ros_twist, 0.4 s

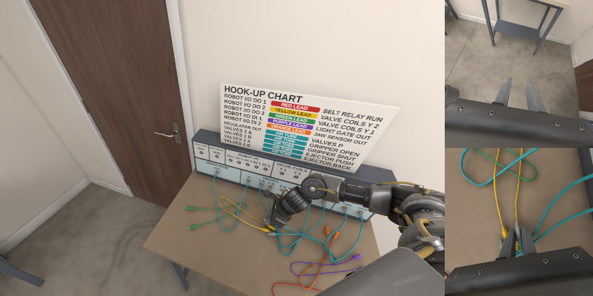R 426 -358 885, 24 25 -94, 73 -68 0, 14. L 119 643 1042, 47 50 -73, 73 -68 0, 30. Base. Head -21 40. Camera 129 -31 1626, 71 -28 -64, -36 -93 0

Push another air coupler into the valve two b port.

right_twist: {linear: {x: 0.001, y: -0.002, z: 0.004}, angular: {x: 0.00, y: 0.00, z: 0.00}}
right_gripper: {position: 0.000}
left_twist: {linear: {x: 0.000, y: 0.000, z: 0.000}, angular: {x: 0.00, y: 0.00, z: 0.00}}
left_gripper: {position: 0.030}
cmd_vel: {linear: {x: 0.000, y: 0.000}, angular: {z: 0.000}}
head: {pan: 0.00, tilt: 0.00}
